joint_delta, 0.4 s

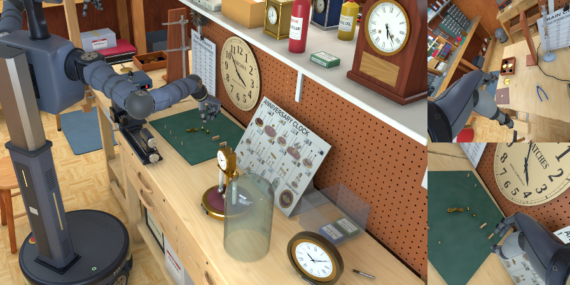R joints 96 115 -106 114 73 -49 12, 350 -565 155, -5 -6 -100, 99 -15 -4, 25, tips 15 27 124, 24 67 126, 6 67 125, -10 40 66, -21 39 60. L joints 109 43 -71 102 78 -98 56, 540 176 456, 0 0 -100, -100 0 0, 96, tips 15 12 123, 21 -106 124, 4 -106 125, -13 -107 122, -28 -104 102. Torso joints 718. Base. Camera -1114 -1381 1111, 74 40 -54, 48 -88 0

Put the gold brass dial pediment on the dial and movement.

R490431456475600571338499t500500500i500500500m500501500r500500501l500500500 L501499500499501499500500 B500500500
